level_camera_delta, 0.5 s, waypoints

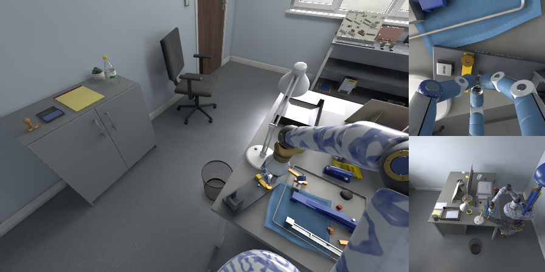R 275 647 377, 1 100 -2, -98 0 -21, 9, tips 0 -11 146, 11 7 145, -12 7 146. Base. Head 31 46. Camera 764, 0 72 70, 100 0 0

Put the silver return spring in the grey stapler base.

R475548517501482500491t500514493i481492489m519488487 B500500500
